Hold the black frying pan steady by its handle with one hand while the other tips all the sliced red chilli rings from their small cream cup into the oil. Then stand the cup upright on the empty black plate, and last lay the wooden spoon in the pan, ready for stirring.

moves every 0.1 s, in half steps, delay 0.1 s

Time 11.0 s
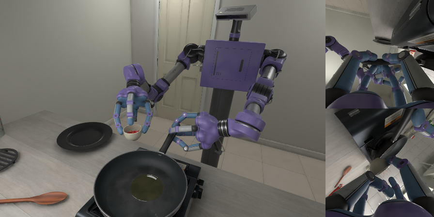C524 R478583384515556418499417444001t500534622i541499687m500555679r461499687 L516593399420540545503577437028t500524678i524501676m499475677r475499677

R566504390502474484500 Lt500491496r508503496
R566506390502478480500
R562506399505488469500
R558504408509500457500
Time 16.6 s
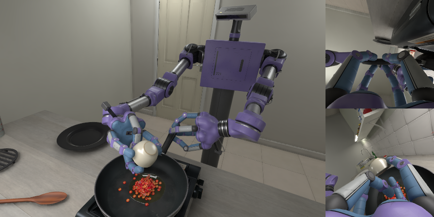C524 R487574346551491415482596479001t500534622i541500687m500555679r460500687 L516593399420539545502578437028t500524678i524501677m499476677r475500677

R502500501498500499500
R502500501
hold
hold
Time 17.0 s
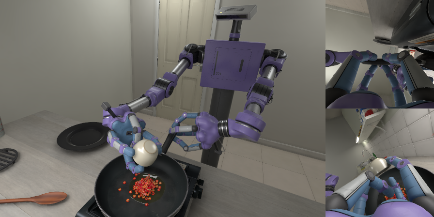C524 R488574347551490415483596478001t500534622i541500687m500555679r460500687 L516593399420539545502578437028t500524678i524501677m499476677r475500677

hold
hold
hold
hold
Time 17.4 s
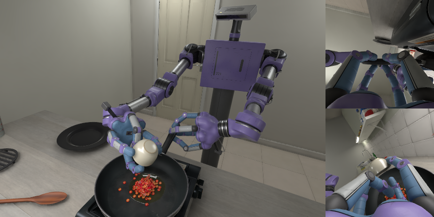C524 R488574347551490415483596478001t500534622i541500687m500555679r460500687 L516593399420539545502578437028t500524678i524501677m499476677r475500677

hold
hold
hold
hold
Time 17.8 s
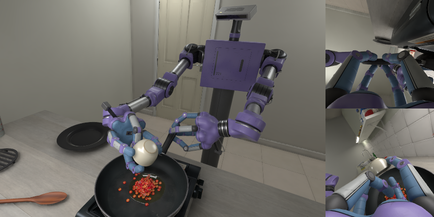C524 R488574347551490415483596478001t500534622i541500687m500555679r460500687 L516593399420539545502578437028t500524678i524501677m499476677r475500677

hold
hold
R503500500500498507500
R506498499499498519500
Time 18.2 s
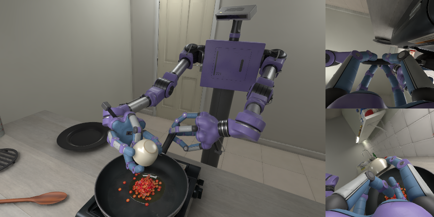C524 R488574347552491415481596478001t500534622i541500687m500555679r460500687 L516593399420539545502578437028t500524678i524501677m499476677r475500677

R508496499498498533500
R513496499500496544500
R516494499499494553500
R517496500495492558500
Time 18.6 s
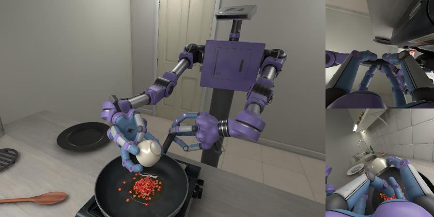C524 R491574346555505416454586476001t500534622i541500687m500555679r460500687 L516593399420539545502578437028t500524678i524501677m499476677r475500677

R519498501493492561500
R519498501490490562500
R519498501489490561500
R518500503490488559500
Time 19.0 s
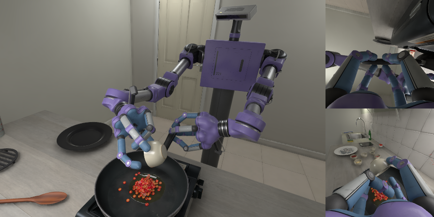C524 R494574347553523419424556466001t500534622i541500687m500555679r460500687 L516593399420539545502578437028t500523678i524501677m499476677r475500677

R517502504487486557500
R515504506484484557500
R513506509482482556500
R511506513481480555500
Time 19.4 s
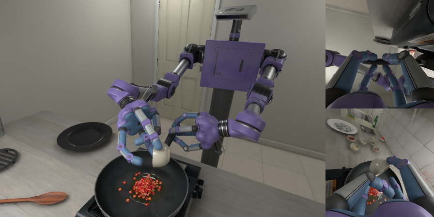C524 R497576348550535421413516453001t500534622i541500687m500555679r460500687 L516593399420539545502578437028t500524678i524501677m499476677r475500677

R499506522482482556500
R485506536487486557500
R464504558493492559500
R444502575500500559500
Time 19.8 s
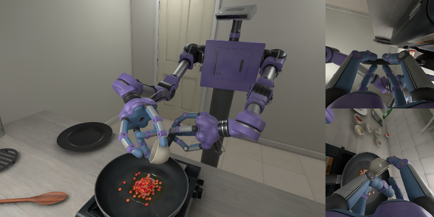C524 R494577355541546421420476445001t500534622i541499687m500555679r460499687 L516593399420539545502578437028t500523678i524501677m499476677r475500677

R426500590505510555500
R416498597510516549500
R412498599511522540500
R410500598512524535500
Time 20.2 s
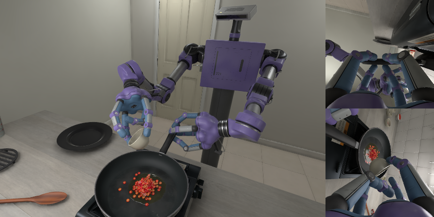C524 R476578375513559421429450451001t500534622i541499687m500555679r460499687 L516593399420539545502578437028t500524678i524501677m499476677r475500677

R410506598513524534500
R409514597512524531500
R409522597512524528500
R409530597512522528500
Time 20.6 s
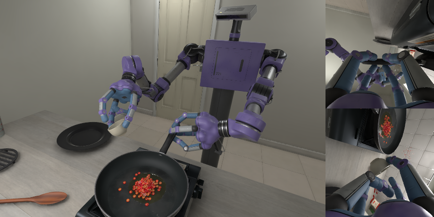C524 R456580395485565426434437458001t500534622i541499687m500555679r460499687 L516593399420539545502578437028t500524678i524501677m499476677r475500677

R413534595512520528500
R414540593510520527500
R415546592510518524500
R415552589508516523500
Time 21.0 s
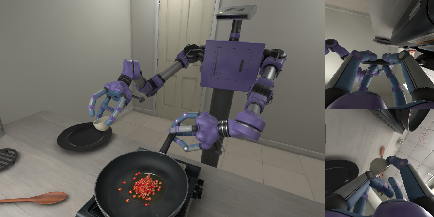C524 R437589414462565434442428462001t500534622i541499687m500555679r460499687 L516593399420539545502578437028t500524678i524501677m499476677r475500677

R419558587507516522500
R420564585508516520500
R421568584508514520500
R425574582508514520500
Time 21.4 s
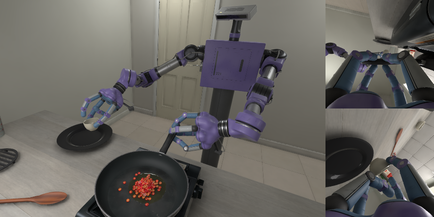C524 R419601432446561442450421465001t500534622i541499687m500555679r460499687 L516593399420539545502578437028t500523678i524501677m499476677r475500677

R435580571506512516500
R447582558505510513500
R466574537503508510500
R483560520
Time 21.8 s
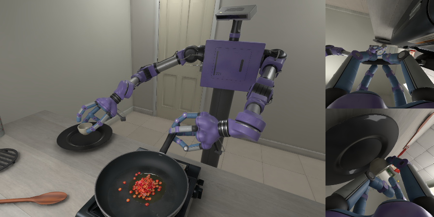C524 R407619444435556448455417466001t500534622i541499687m500555679r460499687 L516593399420539545503578437028t500523678i524501677m499476677r475500677

R495540507502502501500
R499526502
R501512498
hold
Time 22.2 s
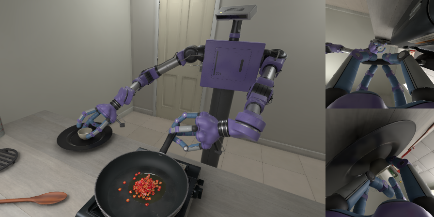C524 R406624445435556449456417465001t500534622i541500687m500555679r460500687 L516593399420539545502578437028t500524678i524501677m499476677r475500677

hold
hold
hold
Ri511500501r485500502
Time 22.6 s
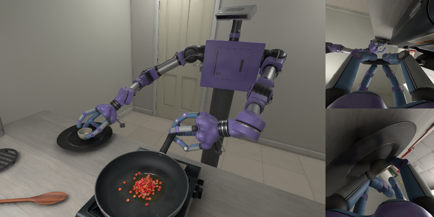C524 R406624445435556449456417465001t500534622i541501687m500555679r460501687 L516593399420539545502578437028t500524678i524501677m499476677r475500677

Ri510500501r483500503
Ri507500499r483500502
R500500500i507500499r483500501
Ri507500499r483499501
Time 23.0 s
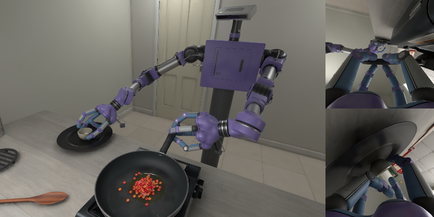C524 R406624445435556449455417465001t500534622i550500687m500555679r441501690 L516593399420539545502578437028t500524678i524501677m499476677r475500677

Ri507500499r485499500
Ri507500499r490500499
Ri507500498r493500498
Ri507500498r493500498
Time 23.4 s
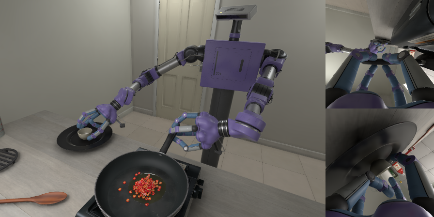C524 R406624445435556449455417465001t500534622i559500685m500555679r426500690 L516593399420539545502578437028t500524678i524501677m499476677r475500677

Ri506500498r491500498
Ri506500498r489500498
Ri506500498r489500498
Ri504500498r489500497
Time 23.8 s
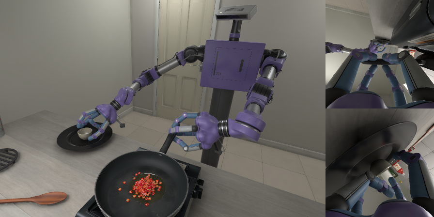C524 R406624445435556449455417465001t500534622i566500683m500555679r414500687 L516593399420539545502578437028t500524678i524501677m499476677r475500677

R500490500i501500498r490500497
R500470500499500502500i498500498r490500497
R498444496496500499500t500500499i497500498r489500496
R495420489489498495500i496500498r489500496
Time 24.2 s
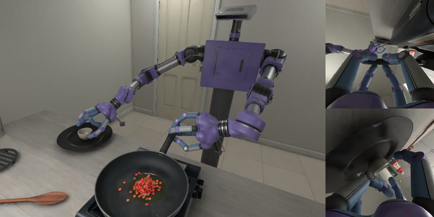C524 R406618445435556448456417466001t500534622i565500680m500555679r401500683 L516593399420539545502578437028t500524678i524501677m499476677r475500677

R489406475479498488500r489500496
R482404456465496477500r492500497
R475418443454496472500
R472438439449494468500t500500501
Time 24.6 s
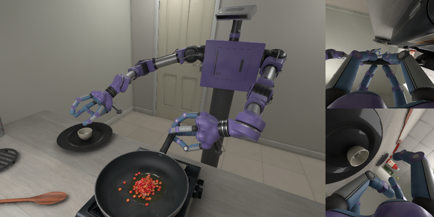C524 R403598434445550433442420487001t500534621i562500679m500555679r390500679 L516593399420539545503578437028t500524678i524501677m499476677r475500677

R476458441449494471500
R477470447454496475500
R481482457462496481500
R486490468473498486500
